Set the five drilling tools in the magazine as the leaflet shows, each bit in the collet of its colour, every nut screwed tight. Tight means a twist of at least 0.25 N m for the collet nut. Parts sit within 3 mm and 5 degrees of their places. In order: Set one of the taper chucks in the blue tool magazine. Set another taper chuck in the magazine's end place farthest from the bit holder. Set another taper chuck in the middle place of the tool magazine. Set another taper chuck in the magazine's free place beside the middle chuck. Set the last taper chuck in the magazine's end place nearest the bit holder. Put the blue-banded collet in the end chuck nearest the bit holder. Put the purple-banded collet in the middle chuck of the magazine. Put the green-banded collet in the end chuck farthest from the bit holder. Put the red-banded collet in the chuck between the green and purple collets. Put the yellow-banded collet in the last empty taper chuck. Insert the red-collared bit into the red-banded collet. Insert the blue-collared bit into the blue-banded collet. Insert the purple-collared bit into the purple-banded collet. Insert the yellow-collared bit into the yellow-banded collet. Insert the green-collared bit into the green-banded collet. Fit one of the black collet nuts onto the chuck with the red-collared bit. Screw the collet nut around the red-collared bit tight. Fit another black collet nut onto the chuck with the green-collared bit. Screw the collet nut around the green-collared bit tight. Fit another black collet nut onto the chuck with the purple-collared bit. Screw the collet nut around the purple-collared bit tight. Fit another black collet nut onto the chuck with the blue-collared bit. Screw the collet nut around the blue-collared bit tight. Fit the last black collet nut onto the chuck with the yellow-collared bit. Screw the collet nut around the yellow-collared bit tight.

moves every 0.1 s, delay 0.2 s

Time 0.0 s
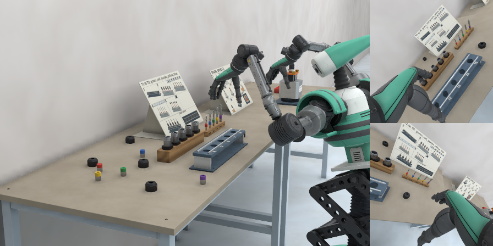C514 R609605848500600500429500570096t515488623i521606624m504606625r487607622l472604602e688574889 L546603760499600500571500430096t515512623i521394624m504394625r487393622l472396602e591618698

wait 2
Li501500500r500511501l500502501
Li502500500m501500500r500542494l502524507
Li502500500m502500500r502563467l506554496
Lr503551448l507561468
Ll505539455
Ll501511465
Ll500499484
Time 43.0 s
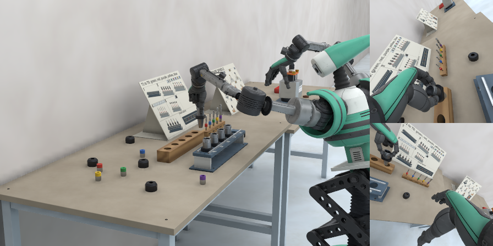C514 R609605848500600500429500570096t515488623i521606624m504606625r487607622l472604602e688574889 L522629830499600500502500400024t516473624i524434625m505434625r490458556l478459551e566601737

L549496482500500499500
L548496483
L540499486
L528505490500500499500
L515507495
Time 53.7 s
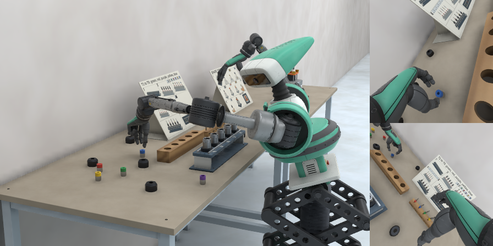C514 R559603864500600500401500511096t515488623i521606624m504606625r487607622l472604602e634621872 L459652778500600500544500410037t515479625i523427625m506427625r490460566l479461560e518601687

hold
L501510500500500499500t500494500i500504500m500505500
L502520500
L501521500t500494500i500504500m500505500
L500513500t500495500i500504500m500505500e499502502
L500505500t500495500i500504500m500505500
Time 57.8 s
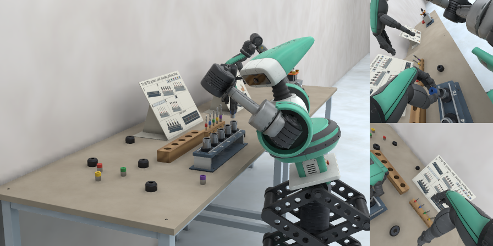C514 R559603864500600500401500511096t515488623i521606624m504606625r487607622l472604602e633621872 L558629816500600499482499402013t516467624i524441625m506438625r490457556l478458551e531577710

hold
hold
L500501499501500500500
L500504498502500501500
L500505497503500502500
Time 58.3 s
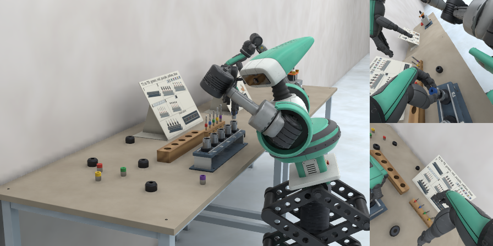C514 R559603864500600500401500511096t515488623i521606624m504606625r487607622l472604602e633621872 L559629816500600500480500402013t516467624i524441625m506438625r490457556l478458551e531578710

L500505498
L500505499
L500505500
L501505500
L501505500t501485495
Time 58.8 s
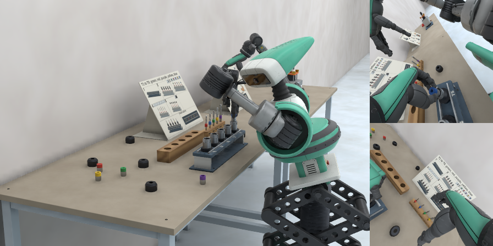C514 R559603864500600500401500511096t515488623i521606624m504606625r487607622l472604602e633621872 L558632815498600503480503402013t516467624i524441625m506438625r490457556l478458551e530578709

L500505500
L500506499
L501506499
L500505500
L500504500
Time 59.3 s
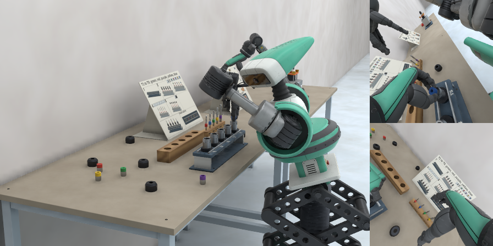C514 R559603864500600500401500511096t515488623i521606624m504606625r487607622l472604602e633621872 L558635815498600503480503402013t515467624i524441625m506438625r490457556l478458551e530578709

hold
hold
Lt500492498i499504499m500504498
L501501499500499500500t500501500i500501500m500501500
Li500499500m500499500
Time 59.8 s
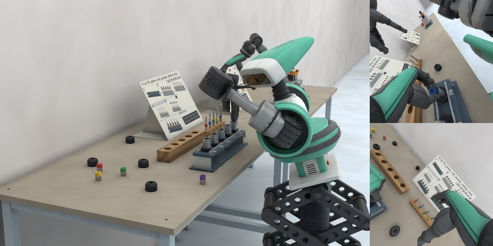C514 R559603864500600500401500511096t515488623i521606624m504606625r487607622l472604602e633621872 L558637815498600503480503402013t515467624i523441625m506438625r490457556l478458551e529579709

L500500500t500501500i500498500m500498500
L500493500t500501500i500497500m500498500
L500485498500501500500t500502500i500496500m500497500e502496497
L496476488500502500500t500508500i500491500m500492500r500502503l500501503e500496487
L492472477499504500500t500509500i500490500m500492500r500501503e496499476
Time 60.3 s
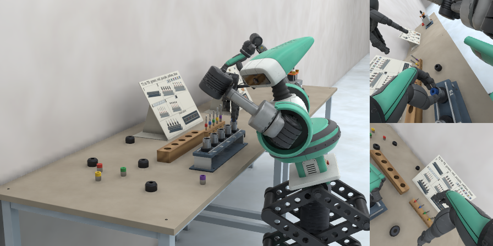C514 R559603864500600500401500511096t515488623i521606624m504606625r487607622l472604602e633621872 L559635815499600503480503402018t515470625i523438625m506436625r490457556l478458551e530578709

L488480463499505500500r500502506l501502506
L486492454499505500500r500501504l500501504
L484500450499504500500l500500503e492515451
L484502449499504500500r500500502l500500502e496516450
L484504449499505499500r500500502e499519450
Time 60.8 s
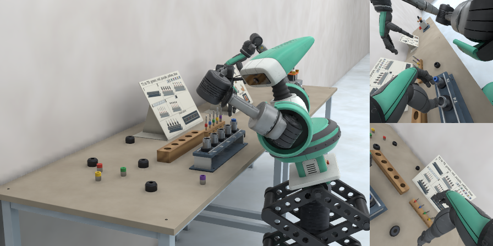C514 R559603864500600500401500511096t515488623i521606624m504606625r487607622l472604602e634621872 L553626798498600503473502404036t515478625i523428625m506428625r490459562l478460556e527580694

L484504449499505499500r500500502
L484504449499505500500r500500502l501500501
L484504449499505500500e511521454
L484505448498504500500
L484504448498504500500r500501501l500501501
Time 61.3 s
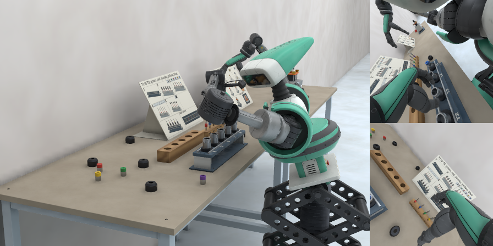C514 R559603864500600500401500511096t515488623i521606624m504606625r487607622l472604602e633621872 L544627771499600503465502406037t515479625i523428625m506428625r490459565l479460559e527591667

L484504449498505499500
L483504449499505499500e524519465
L484504449499505500500e526516467
L484504449499505500500e526516472
L484505449498505500500e526515476
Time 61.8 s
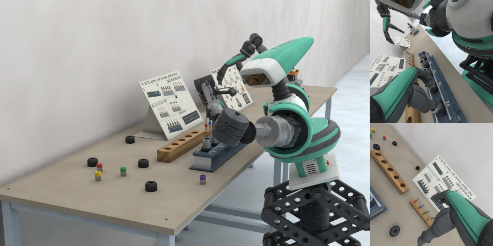C514 R558603864500600500401500511096t515488623i521606624m504606625r487607622l472604602e634621872 L535629744499600503458502409037t515479625i523428625m506427625r490460566l479461560e537602645

L484506449498505500500e526513479
L484508449498504500500
L485512450499504500500
L485518452499505500500
L486524455498505500500
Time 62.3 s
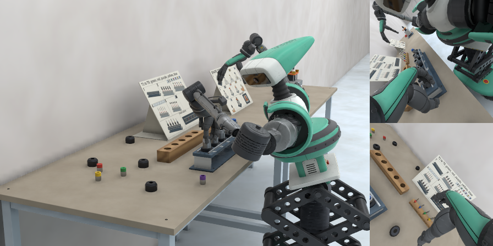C514 R559603864500600500401500511096t515488623i521606624m504606625r487607622l472604602e634621872 L526633717499600502450501413037t515479625i523428625m506427625r490460566l479461560e552610631

L488532463498505500500
L491538473498505500500
L495534484498504500500
L498525492499504500500
L500514498
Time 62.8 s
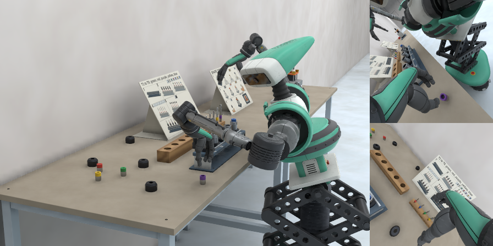C514 R559603864500600500401500511096t515488623i521606624m504606625r487607622l472604602e634621872 L519648698499600500443500418037t515479625i523428625m506427625r490460566l479461560e562616626

hold
hold
hold
L499508500t500494500i500504500m501505500
L499516499499500499500
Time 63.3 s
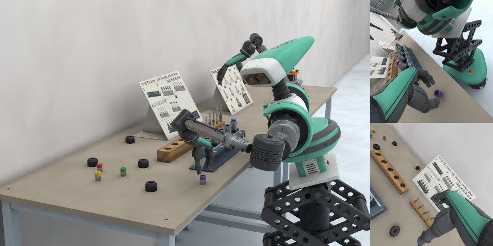C514 R559603864500600500401500511096t515488623i521606624m504606625r487607622l472604602e634621872 L519653697499600500440500420037t515479625i523428625m506427625r490460566l479461560e563617626

L499516499t500494500i500504500m500505500
L500511500t500495500i500504500m500505500
L501505500t500495500i500504500m500505500
Lt500495500i500504500m500505500
L500500500t500495500i500504501m500505500
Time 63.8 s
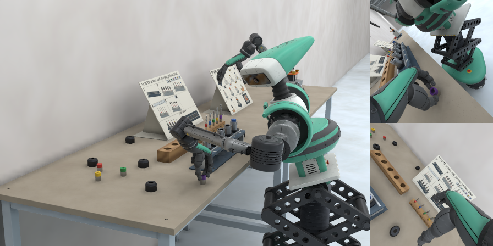C514 R559603864500600500401500511096t515488623i521606624m504606625r487607622l472604602e634621872 L519659697501600499440500420023t515471625i523433625m506435625r490460566l479461560e563618626

Lt500500499i500504501m500501500
Lt500500499i500505500
Li500507499
Lt500494499i500503499m500503499
Lt501488497i499504498m500506498r500500498l501499498
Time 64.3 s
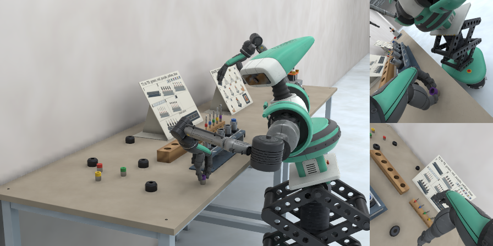C514 R559603864500600500401500511096t515488623i521606624m504606625r487607622l472604602e634621872 L519660697500600499440500420017t515470624i524439626m507437626r490460566l479461560e563618626

L500499500r500500497
L500495500t501488497i499505498r500500497l501500497
L500488500t501488497m499506498r500500497l501500497
L501475502r500500497
L502463506i499506498r500500497l500500498
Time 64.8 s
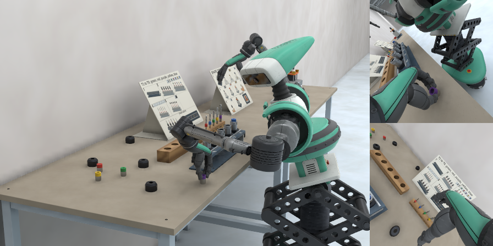C514 R559603864500600500401500511096t515488623i521606624m504606625r487607622l472604602e634621872 L519659697500600499440500420014t515468624i524439625m507438625r490460563l479461557e563618626

L503455513501499500500t501488496m500506497r500500497l500500498
L504453520t501487496l500500498
Re500500501 L507457529t502486496i499507498m500507497r500499497l500499498e479486511
L509463538500499500500t502484495m500508497l500499498e475483514
L511471544i498508498e472483517
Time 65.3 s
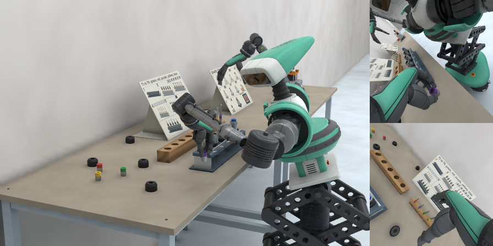C514 R559603864500600500401500511096t515488623i521606624m504606625r487607622l472604602e634621872 L520637704500600500441500419014t515468624i524440625m506439625r490460559l479461553e558615628

L512478548500499499500r499499499l500499499e471486520
L512483550e471485523
L513487551501499500500e475483525
L514493552r500498499l500499499e475484527
L514496553501499500500e475486530
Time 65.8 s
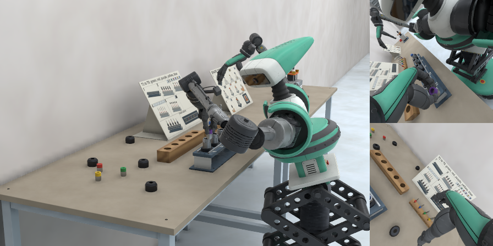C514 R558603864500600500401500511096t515488623i521606624m504606625r487607622l472604602e633621873 L527625728500600499442499418014t516467624i524439626m507439625r490459557l478459551e543606638

Re502498500 L513499553e477486534
L513501553501499500500
L513502553
L513504552501499500500e482488542
L513504551e486488540
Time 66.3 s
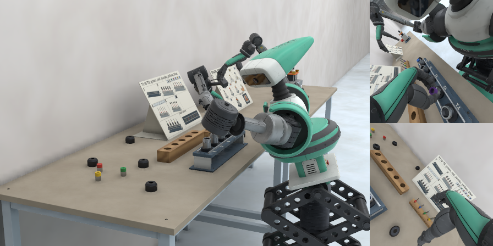C514 R558603864500600500401500511096t515488623i521606624m504606625r487607622l472604602e633621872 L534623753500600499443499418014t516467624i524439626m507439625r490457556l478458551e530597656

L512505547501499501500e490488539
L509509535501498501500
L505511522
L501509510
hold
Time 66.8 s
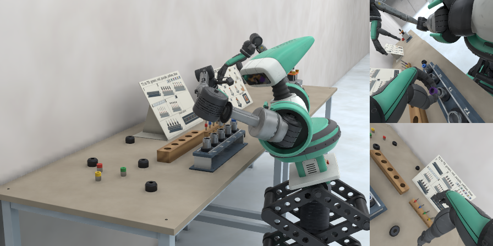C514 R559603864500600500401500511096t515488623i521606624m504606625r487607622l472604602e634621872 L541627779500600498445498416014t516467624i524439626m507439625r490457556l478458551e523591678

hold
L500499499501500500500
hold
L500502499502500499500
L501504498503500498500
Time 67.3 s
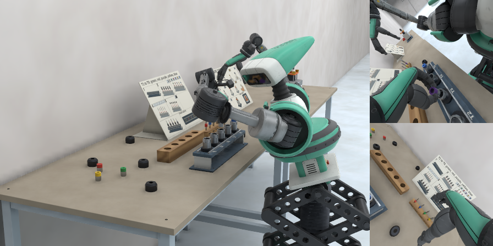C514 R559603864500600500401500511096t515488623i521606624m504606625r487607622l472604602e634621872 L541629781500600500445500416014t516467624i524439626m507439625r490457556l478458551e522592679

L501505497503500497500
L500505498
L500505500t500485495m499508496
L501505500
L501506500
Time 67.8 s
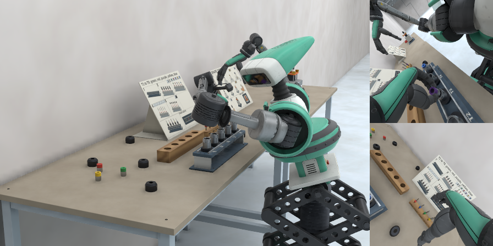C514 R559603864500600500401500511096t515488623i521606624m504606625r487607622l472604602e634621872 L541631780503600503445505416014t516467624i524439626m507439625r490457556l478458551e522595677

L500506500
L500505500
L500505500
L500505500
L500505500
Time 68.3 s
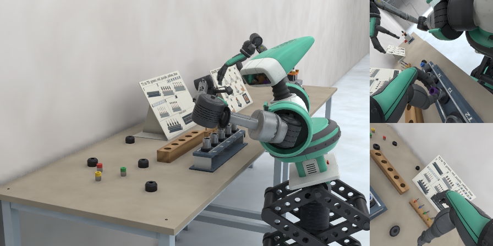C514 R559603864500600500401500511096t515488623i521606624m504606625r487607622l472604602e634621872 L542634780503600503445504416013t515467624i523440626m506439625r490457556l478458551e521597677

L500504500
hold
hold
L500501499t501489497i499506498m500506498
Lt500496499i500502499m500502499
L500501500500499500500t500501500i500499500m500499500
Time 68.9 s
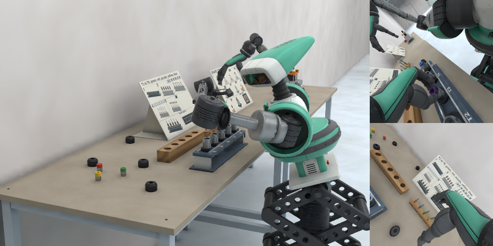C514 R559603864500600500401500511096t515488623i521606624m504606625r487607622l472604602e634621872 L542636780503600503445505416013t515467624i523440626m506439625r490457556l478458551e521598677

L500500500t500501500i500499500
L500493500t500501500i500498500m500498500e502493500
L498485499t500502500i500497500m500497500
L489477493499497500500t500505500i500493500m500494500r500501501l500501501
L478475485499493500500t500509500i500490500m500491501r500501502
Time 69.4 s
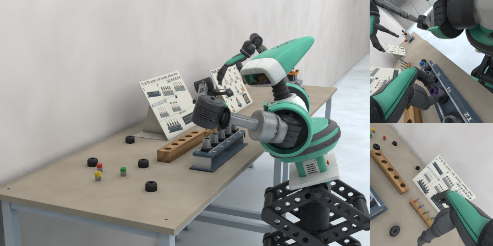C514 R559603864500600500401500511096t515488623i521606624m504606625r487607622l472604602e634621872 L541635780504600503446505416018t515470624i524438626m506437625r490457556l478458551e521597676

L466486477500491501500r500502506l501502505
L458501472500490501500r500501504l501501503e507507475
L455510470499490500500l501501506e507508475
L455512471499490500500r500502503e507509479
L456513471499491501500r500502504l500501504e506510482
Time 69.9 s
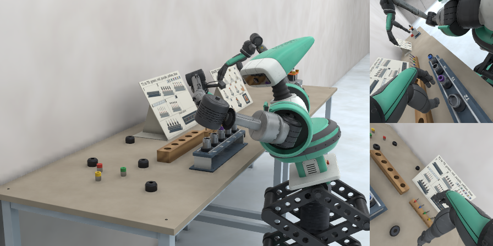C514 R559603864500600500401500511096t515488623i521606624m504606625r487607622l472604602e634621872 L528628772502600503457504410036t515478624i524427626m506428626r490459561l478460554e524596668

L455512471499491501500l500500502e506508484
L455512471499490501500r500500502l500500501
L456512471499490501500r500499501
L456513471499491500500r500499501
L456513471499491500500r500499501
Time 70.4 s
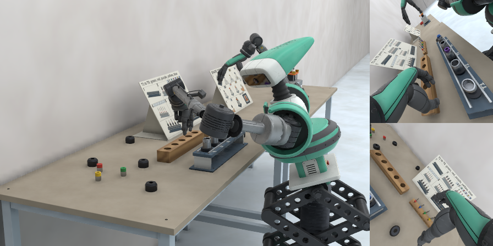C514 R559603864500600500401500511096t515488623i521606624m504606625r487607622l472604602e633621872 L503634757501600503474503404037t515479624i524427626m506428626r490461565l478461559e528601658

L456512471498490501500e501504497
L455512471498490501500e500501500
L455512472499490501500
L456513472499490501500
L456513471499490501500
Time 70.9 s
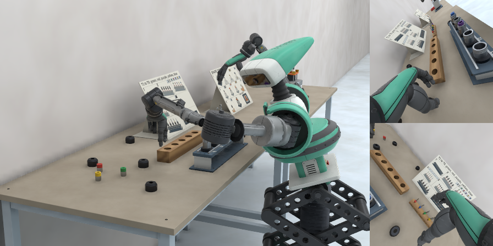C514 R559603864500600500401500511096t515488623i521606624m504606625r487607622l472604602e633621872 L479641742501600501491501400037t515479624i524427626m506428626r490460566l478461559e528605655

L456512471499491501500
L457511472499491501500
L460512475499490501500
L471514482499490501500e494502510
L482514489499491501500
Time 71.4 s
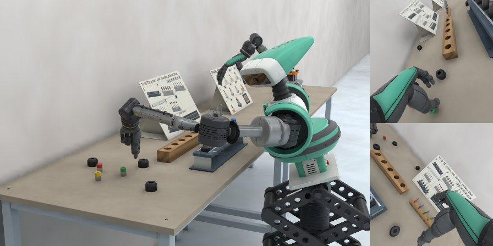C514 R559603864500600500401500511096t515488623i521606624m504606625r487607622l472604602e634621872 L454647727501600501509501400037t515479624i524427626m506428626r490460566l478461559e525609660

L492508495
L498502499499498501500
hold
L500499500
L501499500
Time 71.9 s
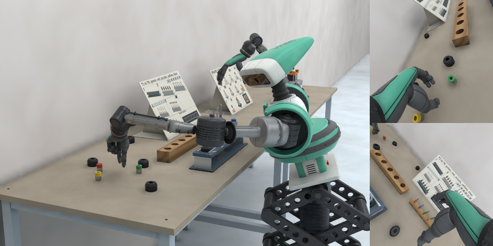C514 R559603864500600500401500511096t515488623i521606624m504606625r487607622l472604602e633621872 L445653721500600500521500402037t515479624i524427626m506428626r490460566l478461559e523610663

L507494503501500500500
L515490508
L528491514
L537496519
L533503516
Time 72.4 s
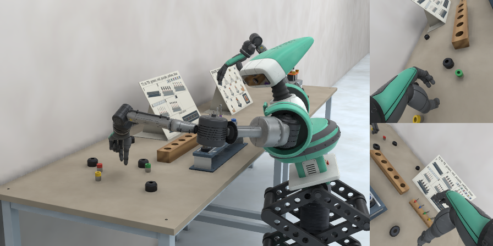C514 R558603864500600500401500511096t515488623i521606624m504606625r487607622l472604602e633621872 L447651722500600500522500402037t515479624i524427626m506428626r490460566l478461559e525609660

L522509510501500499500
L510508505
hold
hold
hold
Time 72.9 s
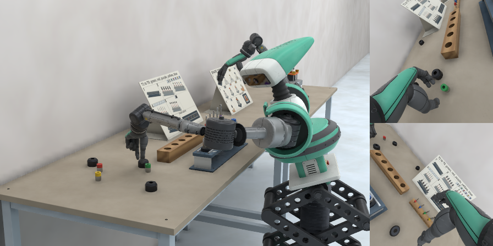C514 R559603864500600500401500511096t515488623i521606624m504606625r487607622l472604602e633621872 L462652729500600500522500402037t515479624i524427626m506428626r490460566l478461559e529610652

L506496503e502493499
L512494505500501500500e503493497
L515496506500502500500
L514504506499502500500
L507503504
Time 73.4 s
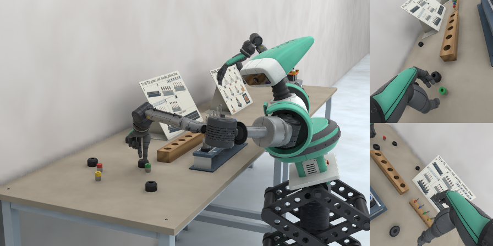C514 R558603864500600500401500511096t515488623i521606624m504606625r487607622l472604602e633621872 L464651730500600500521500402037t515479624i524427626m506428626r490460566l478461559e530608652

hold
L501500500
hold
L500501500t500497500i500504500m500504500
L500509500t500495500i500506500m500506500
L501517499501500499500t500495500i500506500
L501518499t500495500i500506500m500506500
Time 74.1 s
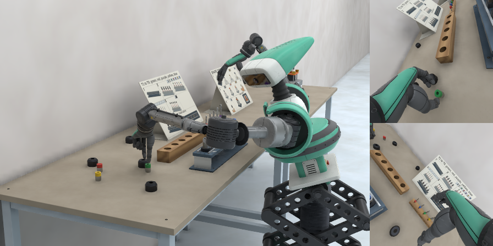C514 R559603864500600500401500511096t515488623i521606624m504606625r487607622l472604602e633621872 L468652732500600499520499402036t515479624i524428626m506429626r490460566l478461559e531608650

L501512500t500496500i500506500m500506500
L501506500t500496500i500506500m500506500
Lt500495500i500506500m500506500
Lt500495500i500506500m500506500
Lt499500500i500507500m500501499
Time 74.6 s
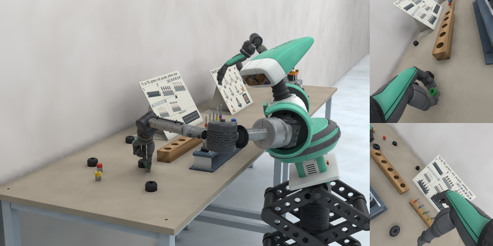C514 R559603864500600500401500511096t515488623i521606624m504606625r487607622l472604602e633621872 L468659732501600500519500402019t515471625i524438626m506438626r490460566l478461559e531611650

hold
L500500500t500491497i499503498m500505497r500500499
L500499500t502485496i499503498m500508498r500500497l501500497
L500495500m500507498
L502489501500501500500i499505498r500500497
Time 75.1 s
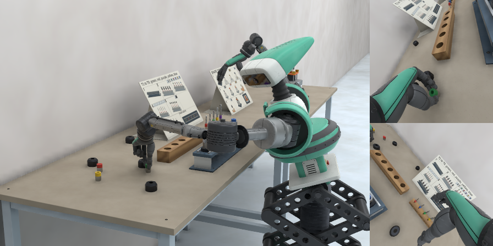C514 R559603864500600500401500511096t515488623i521606624m504606625r487607622l472604602e633621872 L468659732501600500519500402015t514471625i524444626m506440625r490460566l478461559e531611650

L513482504500506500500m500508497r500500497l501500498
L526477507500510500500l501500498
L536474510500512500500r500500497l500500498e508489493
L542473511500513500500t501486496i498506498m499508496r500500497l500500498
L544472512501513500500t501484496i498507498m499509496l500500498
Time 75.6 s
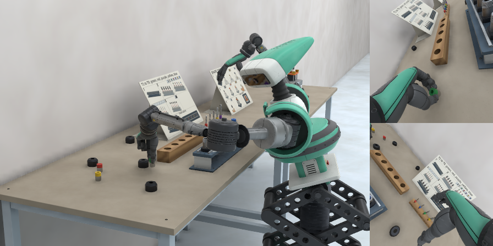C514 R558603864500600500401500511096t515488623i521606624m504606625r487607622l472604602e633621872 L474653733501600500512500401013t516469624i524443625m506441626r490460561l479461555e532610649

L544474512500512499500t501482494i498508497m499510495r500499498l500499498
L544473513500512499500l500499498
L545472513500513499500t501483495r499499498e503489498
R501499500 L545471512501513500500m500509496r499499499l500499499
L545473512501513499500
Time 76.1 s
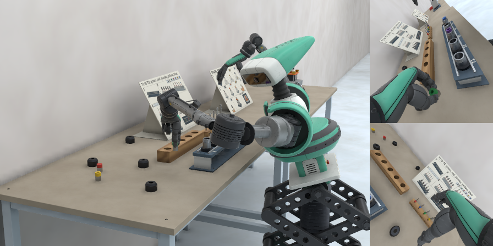C514 R558603864500600500401500511096t515488623i521606624m504606625r487607622l472604602e634621872 L497639739500600500489500401012t516469624i524443626m506441626r491459558l479460552e536605646

L544475512500513499500
L542482512500513499500r500498499
L531496509500512499500e497496505
L518508505500511499500e497500503
L507508502500507499500e498500502
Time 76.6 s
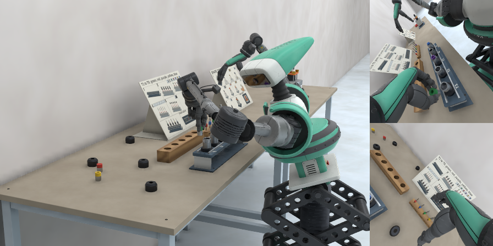C514 R559603864500600500401500511096t515488623i521606624m504606625r487607622l472604602e633621872 L518627744500600500468500405012t516469625i524443625m506441626r490459557l478459551e536601647

Le499500501
hold
Lt500483494
L500500500501500501500
L501502500503500503500
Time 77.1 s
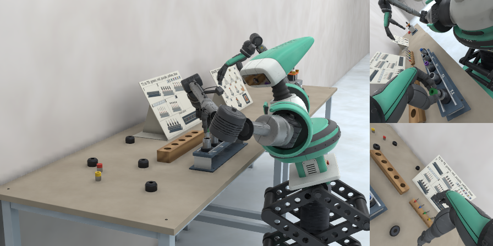C514 R559603864500600500401500511096t515488623i521606624m504606625r487607622l472604602e633621872 L525629746501600499456500410012t516469625i524443625m506441626r490457556l478459551e535600648

L502504500504500505500
L502504500504500505500
L501505500
L501505500
L500505500
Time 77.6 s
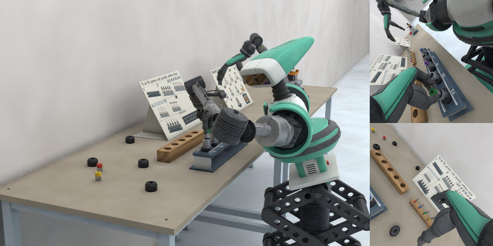C514 R559603864500600500401500511096t515488623i521606624m504606625r487607622l472604602e633621872 L526630746496600504456501410012t515469624i524443625m506441626r490457556l478459551e537602645

L500505500
L500506500
L500506500
L500505500
L501505500
